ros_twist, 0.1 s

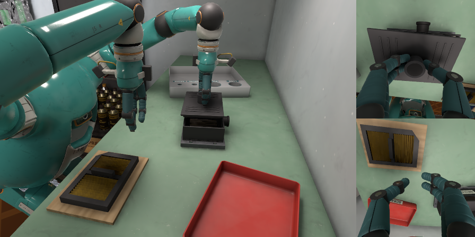R 405 -183 134, 0 0 -100, -9 100 0, 25, tips 0 -22 146, 12 20 147, -12 20 147. L 557 39 112, 1 0 -100, 9 -100 0, 28, tips 0 23 145, 12 -19 145, -12 -24 146. Base. Camera 587 -649 402, -14 87 -47, 99 17 1

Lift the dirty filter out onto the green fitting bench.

right_twist: {linear: {x: 0.129, y: 0.172, z: -0.024}, angular: {x: 0.00, y: 0.00, z: 0.00}}
right_gripper: {position: 0.025}
right_thumb: {thumb_x: 0.000, thumb_y: 0.000, thumb_z: 0.000}
right_index: {index_x: 0.000, index_y: 0.000, index_z: 0.000}
right_middle: {middle_x: 0.000, middle_y: 0.000, middle_z: 0.000}
left_twist: {linear: {x: -0.027, y: 0.221, z: 0.017}, angular: {x: 0.00, y: 0.00, z: 0.00}}
left_gripper: {position: 0.010}
left_thumb: {thumb_x: 0.000, thumb_y: 0.000, thumb_z: 0.000}
left_index: {index_x: 0.000, index_y: 0.000, index_z: 0.000}
left_middle: {middle_x: 0.000, middle_y: 0.013, middle_z: -0.013}
cmd_vel: {linear: {x: 0.000, y: 0.000}, angular: {z: 0.00}}
